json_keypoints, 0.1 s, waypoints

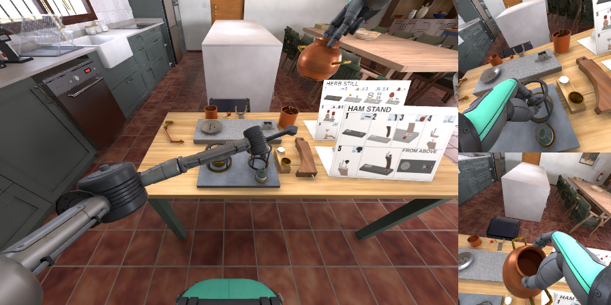R 725 -312 1198, 10 40 -91, 96 -27 -1, 68, tips 15 4 125, 23 87 125, 6 87 125, -10 43 56, -22 42 51. L 558 -135 850, 5 -34 -94, -99 -14 0, 0, tips 12 -47 123, 21 -50 125, 6 -45 63, -10 -43 56, -22 -41 51. Base. Head 0 38. Camera 143 0 1291, 70 0 -71, 0 -100 0
{"right": {"points": [712.8, -360.0, 1307.0, 682.7, -300.0, 1198.2, 767.8, -323.4, 1197.5], "thumb": [14.7, 3.6, 124.5], "index": [22.8, 86.8, 125.4], "middle": [6.2, 86.8, 125.2], "ring": [-9.8, 43.4, 56.0], "little": [-22.1, 42.2, 50.6]}, "left": {"points": [552.5, -94.8, 962.5, 548.2, -136.6, 849.7, 568.0, -133.8, 849.6], "thumb": [11.7, -46.7, 123.0], "index": [21.2, -50.1, 125.0], "middle": [6.1, -44.9, 62.8], "ring": [-9.8, -43.3, 55.7], "little": [-21.9, -41.5, 51.2]}, "base": [0.0, 0.0, 0.000], "head": [-0.001, 0.663]}

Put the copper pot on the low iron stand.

{"right": {"points": [712.2, -360.6, 1308.1, 688.9, -302.2, 1199.3, 761.0, -321.3, 1199.2], "thumb": [17.9, 38.8, 120.4], "index": [22.2, 68.3, 123.7], "middle": [5.9, 70.2, 122.2], "ring": [-10.0, 43.1, 56.4], "little": [-21.6, 41.7, 50.9]}, "left": {"points": [553.6, -94.4, 961.8, 548.7, -136.4, 849.0, 568.9, -133.5, 848.9], "thumb": [17.1, -60.4, 117.7], "index": [20.0, -36.0, 117.7], "middle": [6.1, -43.9, 64.3], "ring": [-9.9, -43.6, 55.6], "little": [-21.3, -40.7, 52.0]}, "base": [-0.2, 0.2, 0.001], "head": [-0.010, 0.656]}
